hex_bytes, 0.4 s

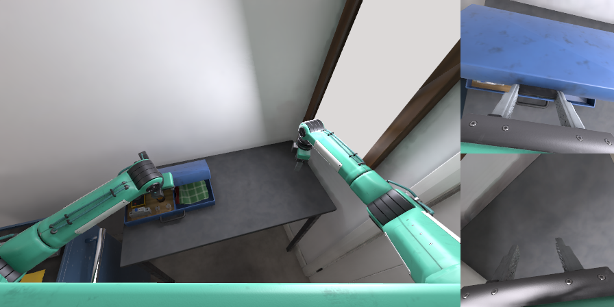R 311 722 560, 0 100 0, -24 0 -97, 60. L -257 654 382, -9 94 34, 96 0 27, 60. Base. Head 0 49. Camera 830, 0 76 65, 100 0 0

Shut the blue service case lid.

80080080080080080075155D7FFA467F788580A8C9800800800800800
